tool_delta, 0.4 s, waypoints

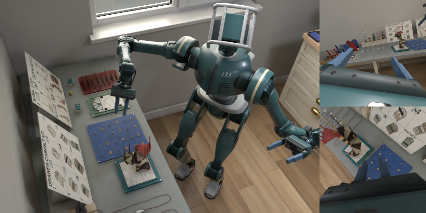R -147 1165 1062, -14 81 -56, -97 -1 24, 31. L 547 1124 807, -91 7 -40, -34 41 84, 110. Base. Camera 1411, 3 73 69, 100 -4 0

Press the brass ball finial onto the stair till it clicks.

R415623475469500543500 L500500500 B500500500
